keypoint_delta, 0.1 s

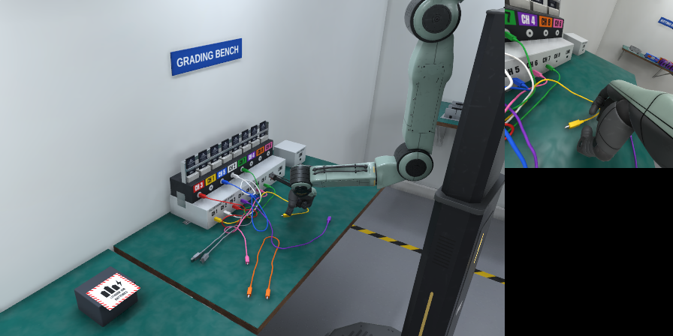R 168 823 1300, -20 97 14, 52 -1 85, 15, tips 22 32 129, 23 80 131, 8 52 89, -13 48 80. Base. Camera 860, 1 45 90, 100 -2 0

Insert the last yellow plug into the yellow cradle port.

R489520507493498507494498507t500500500i500500500m500500500r500500500 B500500500
